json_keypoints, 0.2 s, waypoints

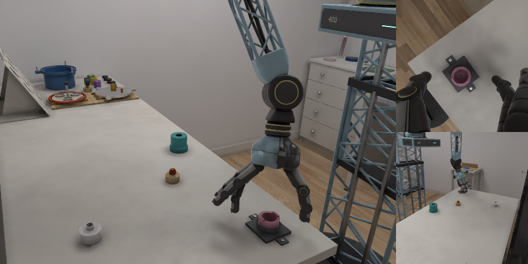R 501 206 57, 16 26 -95, 87 -50 1, 141, tips 0 -83 177, 30 124 157, 0 81 178, -30 124 157. Base. Camera 925 796 539, -34 -86 -38, -93 36 3
{"arm": {"points": [481.7, 175.3, 171.0, 431.3, 246.5, 55.7, 571.0, 165.9, 57.6], "thumb": [0.0, -83.4, 176.5], "index": [30.3, 124.1, 157.4], "middle": [0.0, 81.2, 178.4], "ring": [-30.3, 124.0, 157.4]}, "base": [0.0, 0.0, 0.000]}

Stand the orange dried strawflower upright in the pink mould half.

{"arm": {"points": [489.3, 162.1, 191.1, 443.5, 224.3, 74.2, 572.8, 159.8, 78.7], "thumb": [0.0, -75.0, 176.1], "index": [30.3, 123.9, 157.4], "middle": [0.0, 71.2, 177.9], "ring": [-30.3, 123.8, 157.4]}, "base": [0.2, 0.0, 0.000]}
